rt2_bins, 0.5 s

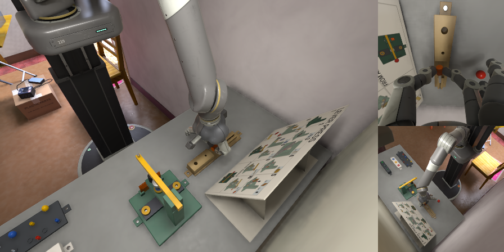R 589 240 71, -1 21 -98, -100 -6 0, 11, tips 0 -22 176, 30 109 168, 0 12 177, -30 110 168. Camera 860 -82 667, -51 39 -76, 61 79 0

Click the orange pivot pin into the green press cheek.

0 150 62 193 127 136 127 255 128 131 127 128 119 133 128 123 125 128 120 132
